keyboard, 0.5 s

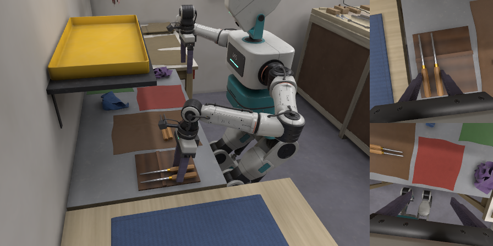R 15 581 1373, 0 100 0, -22 0 97, 128. L -15 734 766, -17 99 -4, -21 0 98, 60. Base. Camera 756, 1 56 83, 100 -1 0

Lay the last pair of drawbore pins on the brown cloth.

L> x8
